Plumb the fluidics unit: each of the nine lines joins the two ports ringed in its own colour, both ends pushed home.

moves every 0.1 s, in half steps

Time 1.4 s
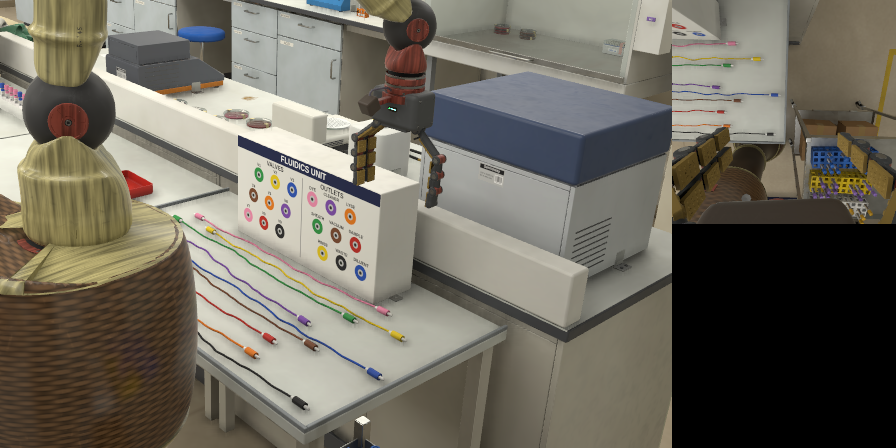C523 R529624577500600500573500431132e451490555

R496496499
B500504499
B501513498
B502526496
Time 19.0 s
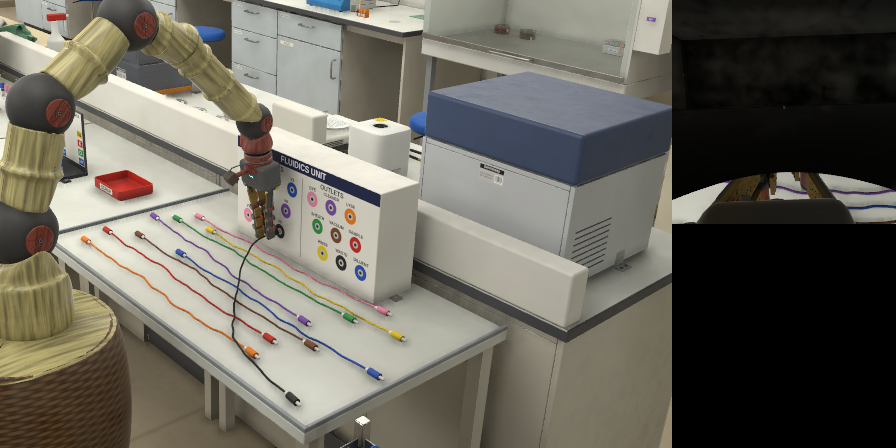C523 R465702711510599510568500427012e406570639

R511494509
R511494507504500499500
R513494508
R514494510
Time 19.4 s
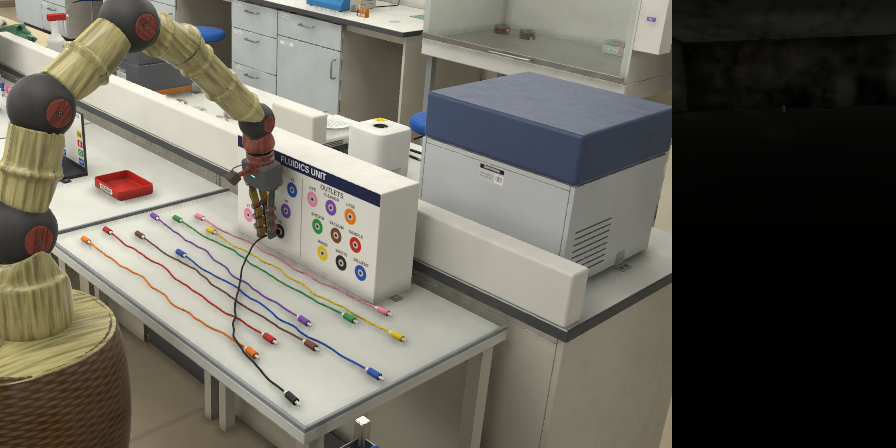C523 R466702712510599510568501427012e407571640

R511496507501502497500
R502496499
R499496498
R499498496502500499500
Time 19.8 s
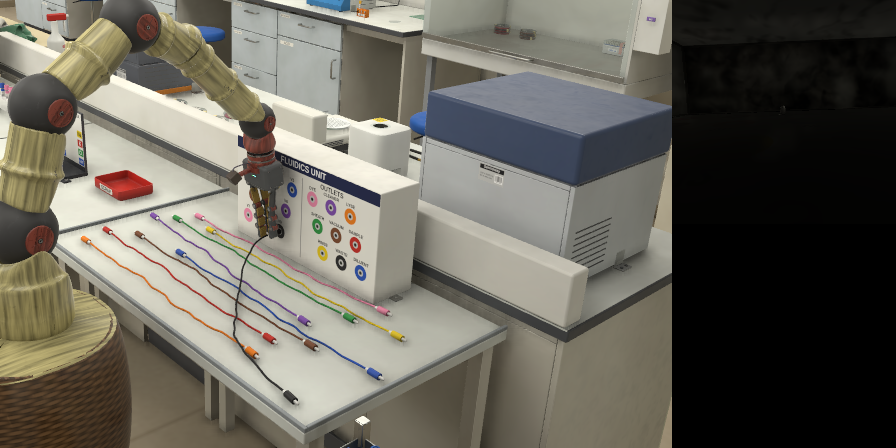C523 R467702712510599510568500427012e407571640

hold
hold
hold
R499496496500500500512
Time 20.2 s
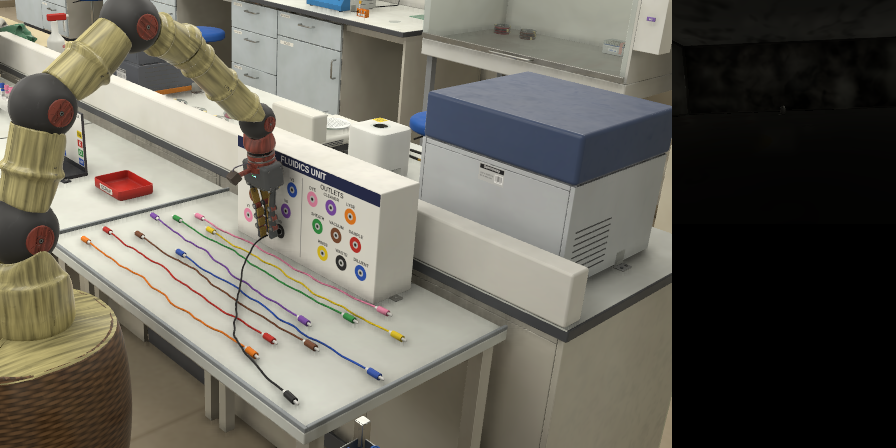C523 R467702712510599510568501427012e407571640

hold
hold
hold
hold
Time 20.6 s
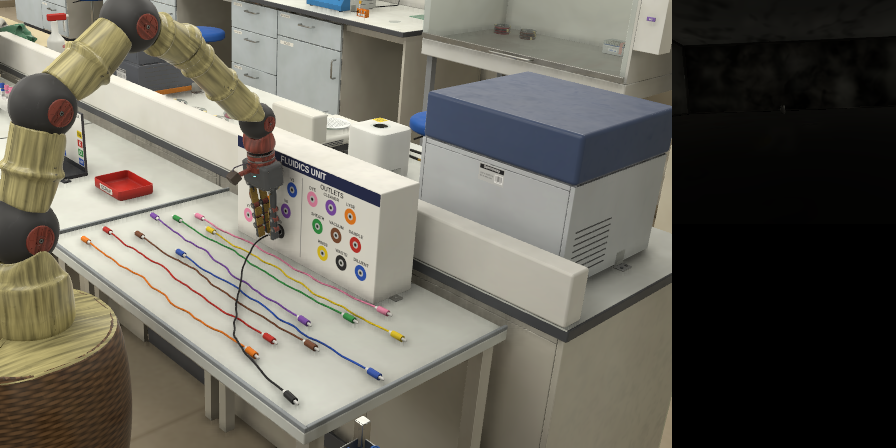C523 R467702712510599510568501427024e407570640

hold
R496492495
R491482491
R474462485500498500500
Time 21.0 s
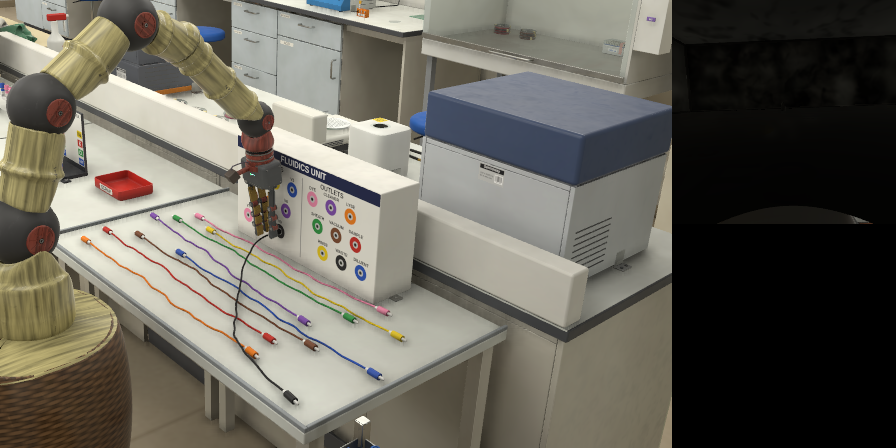C523 R465700711510599510568501427024e406569639

R450442483500494500500
R423438498498480501500
R403452524496460501500
R396476549497444503500
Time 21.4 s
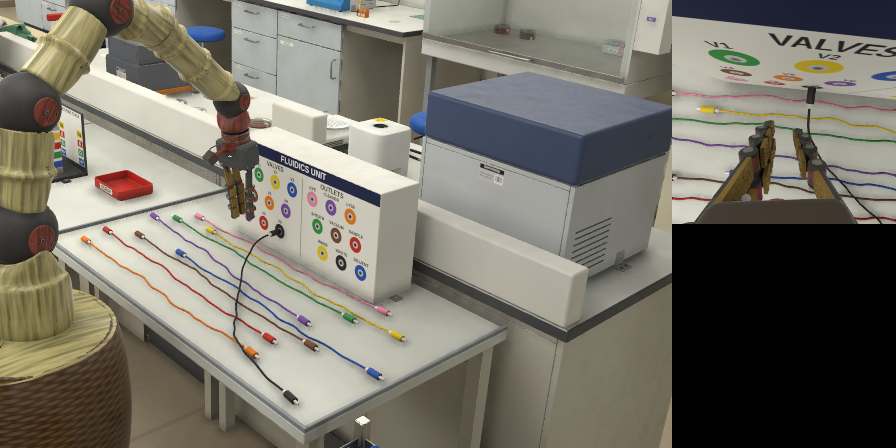C523 R449690713508599511581500441024e396563633

R398498568495438504500
R401510575495436504500
R402514579497434503500
R401512577497432503500
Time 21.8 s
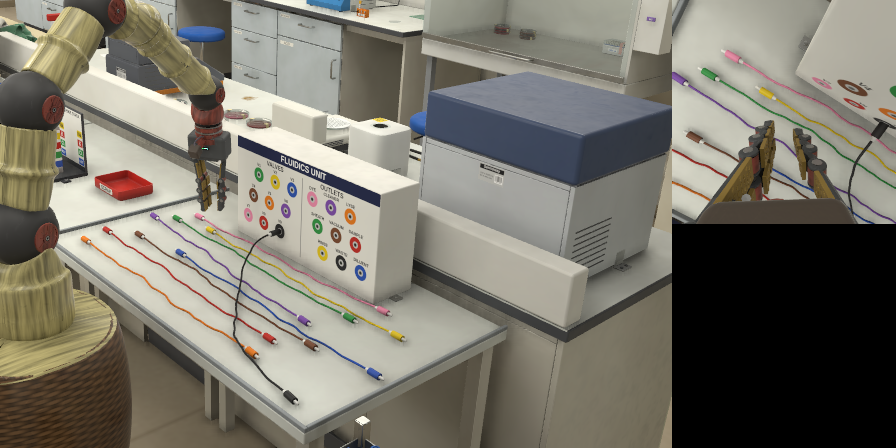C523 R429692728502600509598500483024e391565641

R401512577496434501500
R401514577498434501500
R401516577498434501500
R403518577498434501533
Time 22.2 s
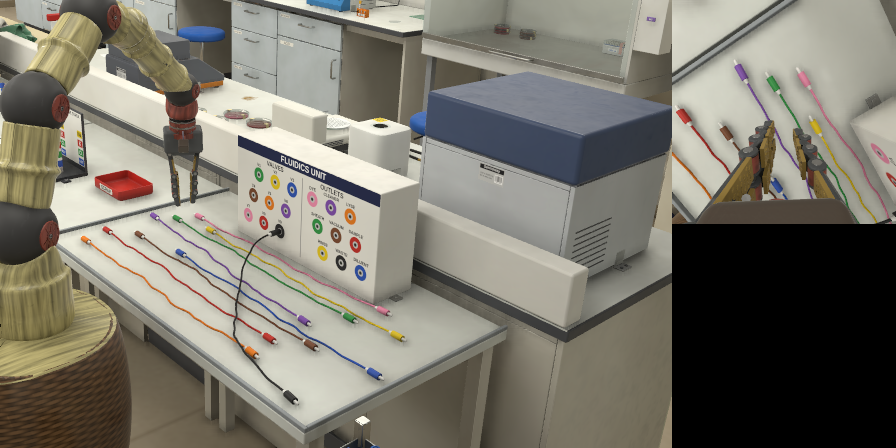C523 R409695744499600506596500529024e386570652

R403522577498436501500
R413536569498448501500
R428552556500464500500
R453556537500482500500
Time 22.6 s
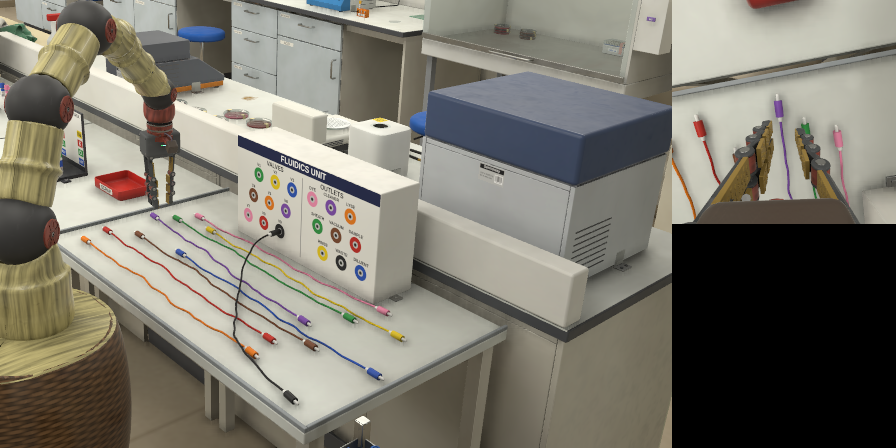C523 R392704758498600503581500558034e380579665

R476546516
R492526503503500501500
R499510498
hold
